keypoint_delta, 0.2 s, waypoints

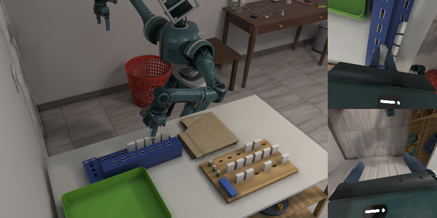R -360 724 1766, 0 100 0, 57 0 -82, 110. L -50 971 1077, -20 97 -10, -45 0 89, 15. Base. Camera 1141, 0 61 79, 100 0 0

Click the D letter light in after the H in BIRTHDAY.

R500500500 L448501500506500486493500513 B500500500
